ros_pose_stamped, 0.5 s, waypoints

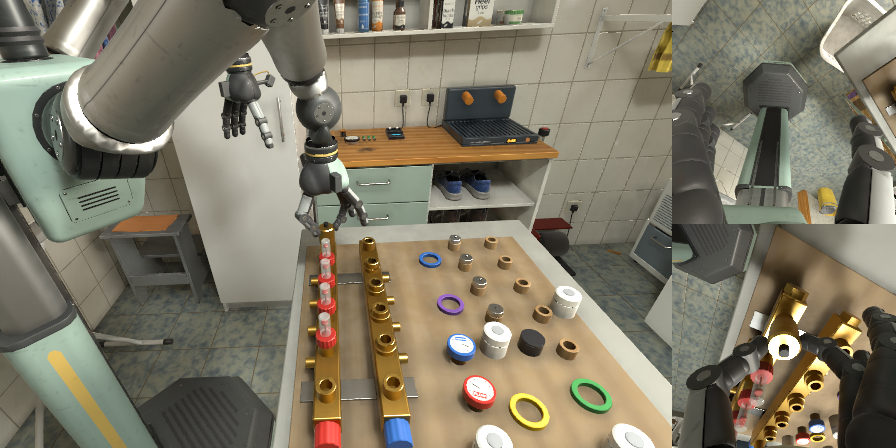R 364 -350 118, 0 1 -100, 97 -26 0, 27, tips 0 -23 144, 23 78 145, 0 21 146, -23 78 145. L 408 -47 239, 0 0 -100, 0 -100 0, 126, tips 0 76 145, 23 -74 147, 0 -74 147, -23 -74 147. Base. Camera -35 -788 482, 60 61 -52, 70 -72 -4
right_pose: {position: {x: 0.3638, y: -0.3501, z: 0.1182}, orientation: {x: -0.794, y: -0.608, z: -0.003, w: 0.003}}
right_gripper: {position: 0.0268}
right_thumb: {thumb_x: 0.0000, thumb_y: -0.0232, thumb_z: 0.1442}
right_index: {index_x: 0.0230, index_y: 0.0783, index_z: 0.1448}
right_middle: {middle_x: 0.0000, middle_y: 0.0214, middle_z: 0.1463}
right_ring: {ring_x: -0.0230, ring_y: 0.0782, ring_z: 0.1447}
left_pose: {position: {x: 0.4084, y: -0.0469, z: 0.2387}, orientation: {x: -1.000, y: 0.000, z: 0.001, w: 0.001}}
left_gripper: {position: 0.1261}
left_thumb: {thumb_x: 0.0000, thumb_y: 0.0757, thumb_z: 0.1449}
left_index: {index_x: 0.0230, index_y: -0.0741, index_z: 0.1465}
left_middle: {middle_x: 0.0000, middle_y: -0.0741, middle_z: 0.1465}
left_ring: {ring_x: -0.0230, ring_y: -0.0741, ring_z: 0.1465}
base: {forward: 0.0000, left: 0.0000, turn_left: 0.000}

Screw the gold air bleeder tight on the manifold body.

right_pose: {position: {x: 0.3635, y: -0.3510, z: 0.1190}, orientation: {x: -0.719, y: -0.695, z: -0.001, w: 0.000}}
right_gripper: {position: 0.0338}
right_thumb: {thumb_x: 0.0000, thumb_y: -0.0279, thumb_z: 0.1444}
right_index: {index_x: 0.0230, index_y: 0.0793, index_z: 0.1448}
right_middle: {middle_x: 0.0000, middle_y: 0.0253, middle_z: 0.1468}
right_ring: {ring_x: -0.0230, ring_y: 0.0785, ring_z: 0.1446}
left_pose: {position: {x: 0.4083, y: -0.0471, z: 0.2387}, orientation: {x: -1.000, y: 0.000, z: 0.001, w: 0.001}}
base: {forward: 0.0000, left: 0.0001, turn_left: 0.000}
